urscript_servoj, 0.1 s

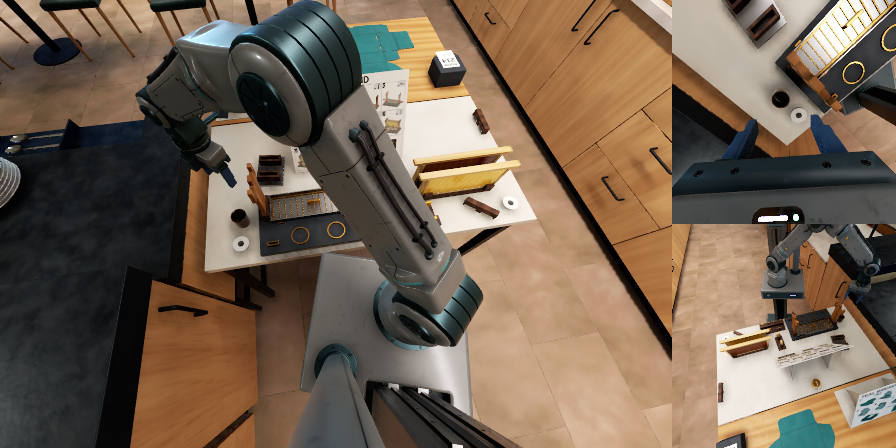R joints -58 38 8 86 -6 57 90, 318 511 1053, 0 -1 -100, -39 -92 1, 69. Torso joints 610. Base. Head 8 66. Camera -17 159 1598, 40 6 -91, 14 -99 0
servoj([-1.0073, 0.6594, 0.1421, 1.5024, -0.1027, 0.9950, 1.5745])
rq_move(96)
set_torso([0.610])
set_base([0.000, 0.000, 0.0000])
set_head([0.1394, 1.1504])

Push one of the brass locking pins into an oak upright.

servoj([-1.0432, 0.7569, 0.1353, 1.4688, -0.1091, 0.9245, 1.6056])
set_base([0.000, 0.000, 0.0005])
set_head([0.1367, 1.1480])
